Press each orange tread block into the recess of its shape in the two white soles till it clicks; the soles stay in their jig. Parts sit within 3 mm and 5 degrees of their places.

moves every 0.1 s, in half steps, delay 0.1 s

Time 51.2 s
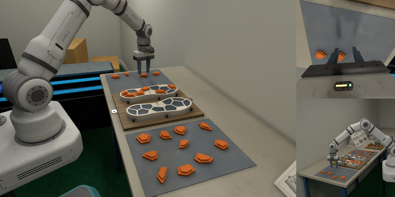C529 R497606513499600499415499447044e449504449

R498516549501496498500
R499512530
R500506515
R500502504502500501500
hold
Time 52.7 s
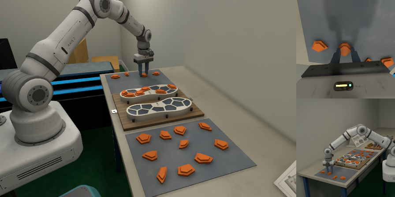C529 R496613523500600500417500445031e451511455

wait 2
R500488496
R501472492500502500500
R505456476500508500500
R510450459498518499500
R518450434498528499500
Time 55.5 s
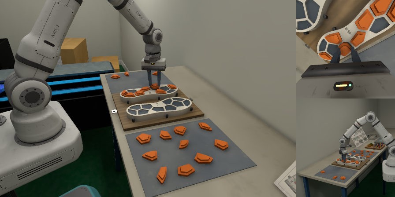C529 R511603465507600495403508524032e450486422

R495504502
R492502503
R497502503502500505500
R500506500506500511500
R503514499507500509500
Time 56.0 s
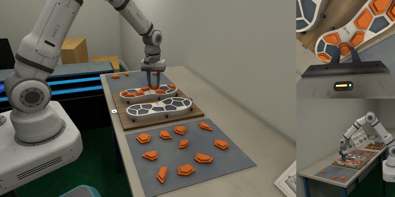C529 R510604465503600498403504524032e451487422

R503520499504500506500
R503530499
R503538499499502502500
R503538499
R503534499
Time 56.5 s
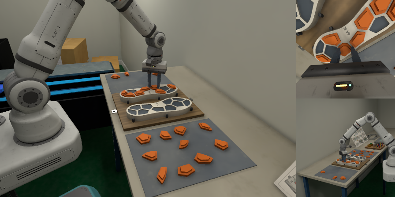C529 R510605465500600500403500524033e453488422

R503522499
R503508499
R503498499
R503492499
R501492498
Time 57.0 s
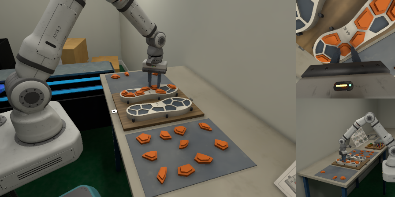C529 R510605465500600500403500525033e452488421

hold
hold
hold
R500500500
R500502500500498500510
R500502500500498500506
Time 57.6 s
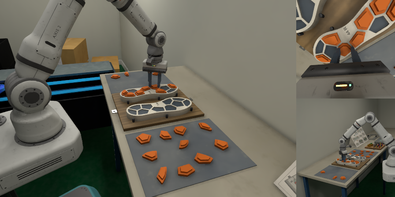C529 R510604465500600500403500525033e452487421

hold
hold
hold
hold
R500498500
R500488506
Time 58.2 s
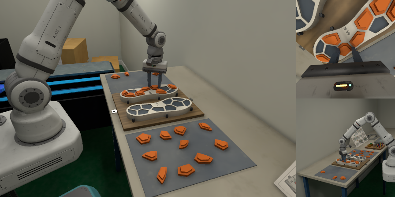C529 R510604465500600500403500524039e452487421

R501478518500502500497
R503478540500506500500
R505482562500510500500
R507492585500514500500
R510498599500518500500
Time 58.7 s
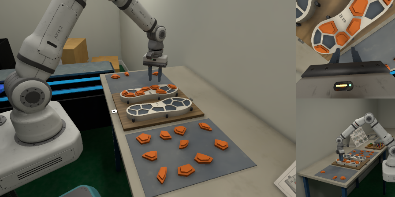C529 R511600478500600499405500531036e452490427

R511506606500520500500
R511510606502520501500
R510514605502520501500
R510516603502520501500
R510520603501520498500
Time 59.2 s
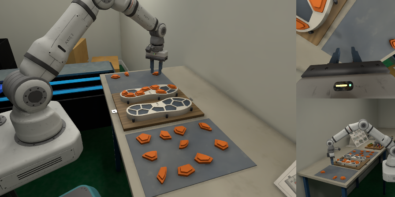C529 R515603507499600499412500548036e458506444

R509522601501520498500
R507522589502518501500
R506520571502514501500
R506516550503510499500
R504512534501506498500
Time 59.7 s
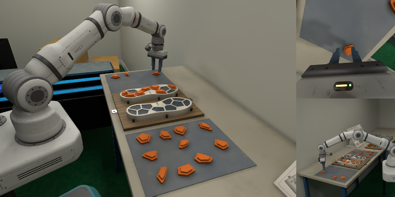C529 R517608529500600500421500561036e461526458

R502506516500504500500
hold
hold
hold
R501508498
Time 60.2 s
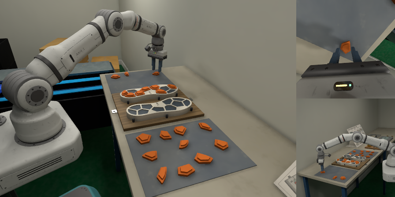C529 R517609531500600499422500562036e462529459

R501518498
R500518500
R500512500500500500484
R500508500
hold
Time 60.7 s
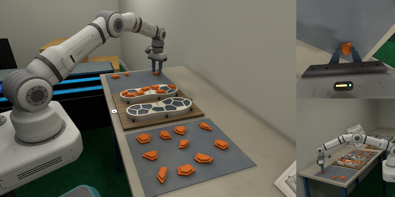C529 R517613531500600500422500562029e462530460

hold
hold
hold
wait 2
R500484496
R496466490
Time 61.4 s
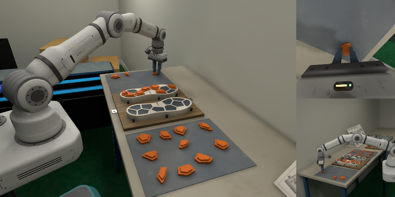C529 R517612530500600499422500562023e462530459

R487450473500506500500
R479446455500512500500
R469446427501518498500
R459452404498522499500
R453462393498524499500
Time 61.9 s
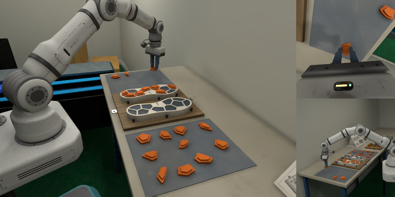C529 R510599515501600500430501572023e455507447

R453476393498524499500
R451486390498524499500
R452490388497524497500
R452496388497524497500
R452502388497524497500
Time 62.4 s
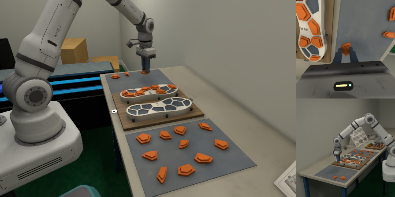C529 R497595485503600499448503586023e443486428

R452506388497524497500
R453510393497524497500
R458516406497522497500
R468518423497518497500
R480520449497512497500
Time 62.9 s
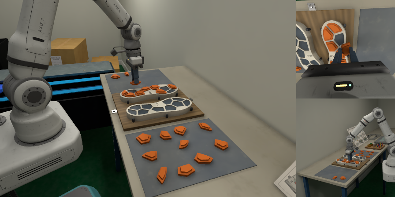C529 R485598458506600496467506594023e433476413

R487520469499508497500
hold
R499502497
R500500500
hold
hold
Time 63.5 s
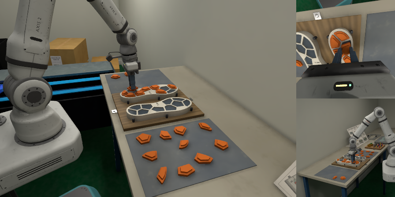C529 R484601454507600495471507595024e432476412

R500506500
R500512500
R500512500
R500508500
R495506502
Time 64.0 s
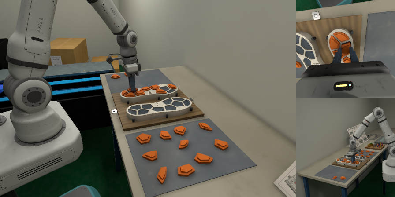C529 R484603454507600495471507595024e433477413

R492504503
R495504502502500505500
R500506500506500511500
R503514499506500511500
R503520497504500506500
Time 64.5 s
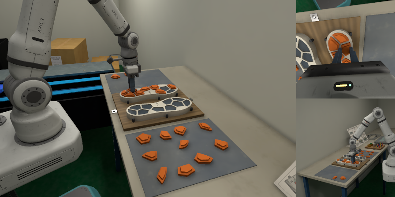C529 R483604455502600498471502596024e434477413

R503528497501500503500
R503536497
R503536497
R503534497
R503522497
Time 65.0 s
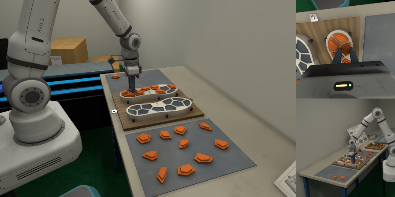C529 R483605455500600500470500596024e436478414

R503508497
R503498497
R503492497
hold
hold
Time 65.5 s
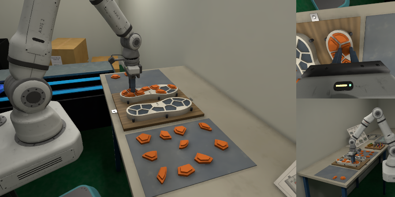C529 R483604454500600500470500595024e435477413

hold
hold
R500500500500502500510
R500502500500502500506
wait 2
R500498500
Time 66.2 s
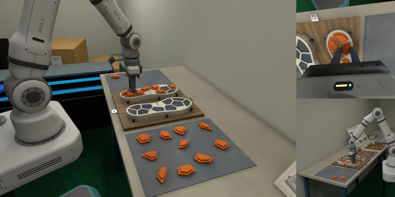C529 R483604454500600500471500596030e436477413

R497488507
R491478518500498500515
R481476537500494500500
R472482560500490500500
R463492582500486500500
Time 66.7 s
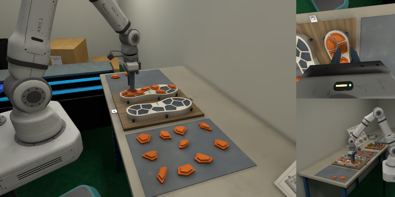C529 R480600460500600500468500595038e433477414

R456500594500482500500
R452506599500478500500
R451510601502478501500
R454514600502478501500
R454518600500478500500
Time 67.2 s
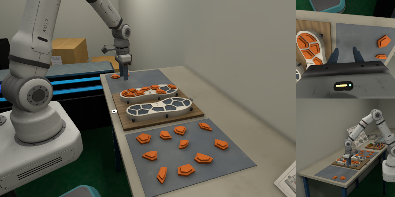C529 R468601486500600499451501587045e431482429

R454520600500478500500
R454522598502478501500
R459520585502480501500
R468518569502484501500
R477516547502490501500
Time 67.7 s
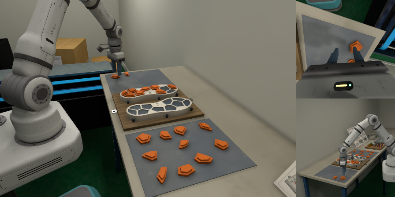C529 R457607512500600499435501576045e429491445

R485514531502494501500
R494508515
R499502504500498500500
hold
hold
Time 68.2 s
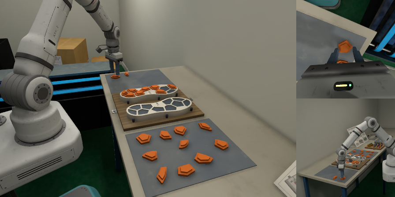C529 R454609517500600499432501573045e428494448

R500510500
R501518498
R501518498
R500512500500500500483
R500508500
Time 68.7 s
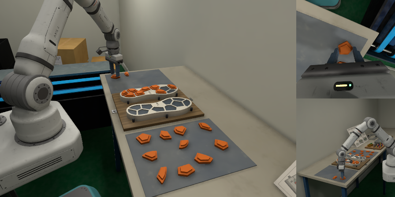C529 R454612517500600499432500573045e429495450

hold
R500502500
hold
hold
hold
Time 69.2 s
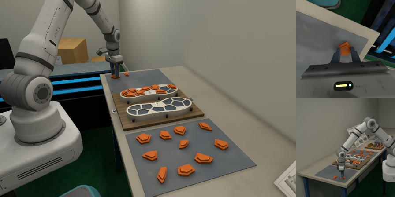C529 R454613517500600499432501573032e429495450

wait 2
R503486497
R507470494502498501500
R519454484500490500500
R535446471500480500500
R556448456500470500500
